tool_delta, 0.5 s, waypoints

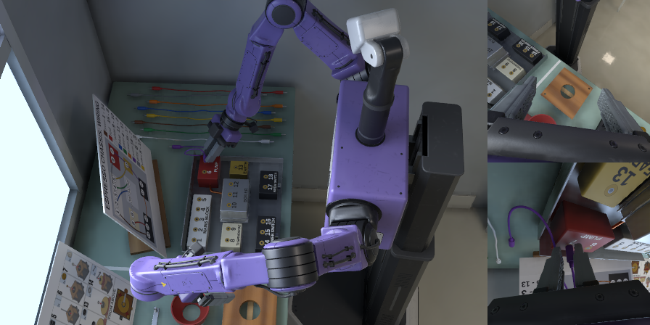R -158 1547 1079, -54 77 -33, 52 0 -86, 19. L -105 1375 607, 64 71 30, 42 0 -91, 94. Base. Camera 1624, -3 83 56, 100 3 0

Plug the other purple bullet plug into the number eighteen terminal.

R489479454511511516500 L500500500 B500500500
